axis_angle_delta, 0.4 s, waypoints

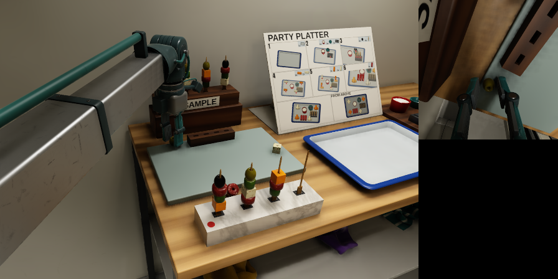R 731 -527 36, 0 0 -100, -88 -47 0, 30. Base. Camera 70 -347 442, 79 -34 -52, -38 -92 3

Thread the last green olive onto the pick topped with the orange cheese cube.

position: 0.0 0.0 -0.3; gripper: 1.4
base: 0.0 0.0 0.0
